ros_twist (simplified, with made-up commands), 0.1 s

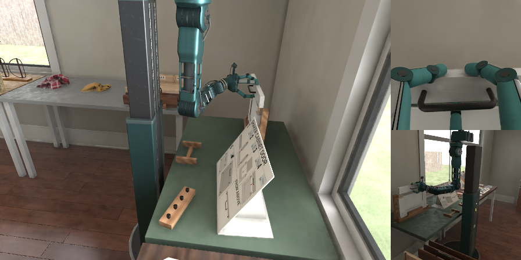R 392 275 316, 100 -8 -1, -7 -86 -50, 53, tips 0 -24 149, 21 12 150, -48 28 154. Base. Camera 146 -1004 712, -4 88 -47, 100 6 2

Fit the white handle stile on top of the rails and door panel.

twist: {linear: {x: 0.013, y: 0.002, z: 0.002}, angular: {x: -0.01, y: 0.08, z: -0.11}}
gripper: {position: 0.038}
thumb: {thumb_x: 0.000, thumb_y: 0.000, thumb_z: 0.000}
index: {index_x: 0.000, index_y: 0.000, index_z: 0.000}
middle: {middle_x: 0.000, middle_y: 0.000, middle_z: 0.000}
cmd_vel: {linear: {x: 0.000, y: 0.000}, angular: {z: 0.00}}
